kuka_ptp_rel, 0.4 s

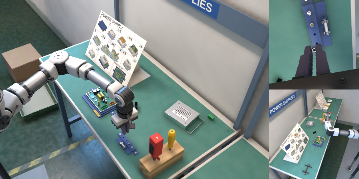R joints -30 96 90 101 84 89 14, 719 -178 70, 0 0 -100, -99 -10 0, 8. Torso joints 619. Base. Camera 374 -879 1094, 35 62 -70, 87 -49 0

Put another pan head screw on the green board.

PTP_REL {A1 -9.73, A2 -0.01, A3 -1.49, A4 0.79, A5 -0.48, A6 1.59, A7 8.28}
GRIP(0.0)
